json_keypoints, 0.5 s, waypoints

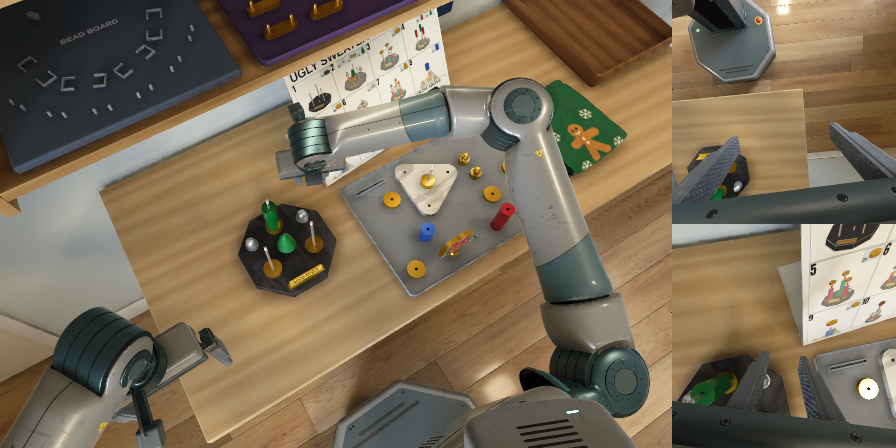R 698 -94 125, 29 -11 -95, -38 -93 -1, 42. L 405 298 312, 0 0 -100, 0 100 0, 128. Base. Camera 204 151 1054, 36 -22 -91, -55 -84 -1
{"right": {"points": [663.3, -80.3, 239.5, 709.9, -65.0, 125.7, 686.5, -122.1, 125.2]}, "left": {"points": [404.8, 297.9, 431.9, 404.6, 371.8, 311.8, 404.7, 223.8, 311.9]}, "base": [0.0, 0.0, 0.000]}

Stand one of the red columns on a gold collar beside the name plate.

{"right": {"points": [604.0, -276.0, 237.1, 615.2, -245.9, 117.4, 606.1, -306.9, 117.1]}, "left": {"points": [405.1, 297.6, 431.8, 404.8, 371.7, 311.8, 405.0, 223.7, 311.7]}, "base": [-0.1, -0.2, 0.000]}
